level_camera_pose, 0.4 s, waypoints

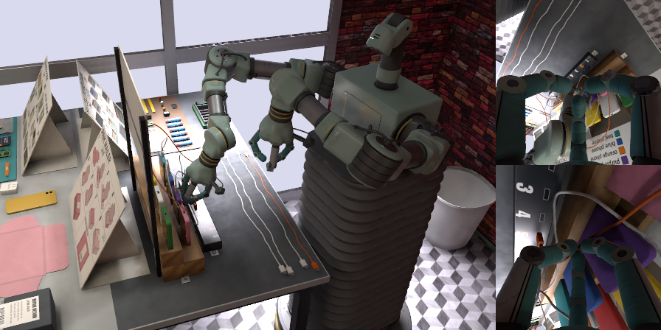R -155 1005 1195, -42 91 -7, -89 -42 -16, 7, tips 0 -10 146, 10 6 147, -11 6 147. L 77 782 1084, -13 99 5, 0 5 -100, 18, tips 0 17 133, 15 -8 132, -15 -8 133. Base. Camera 1116, 2 59 81, 100 -3 0
R461751549458591493411458484007t500500500i500500500m500500500 L519695521487599505500505400018t500500500i500500500m500500500 B500500500

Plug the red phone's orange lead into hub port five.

R461751549458591493411458484000t500507500i491495500m507496501 Lm500500501
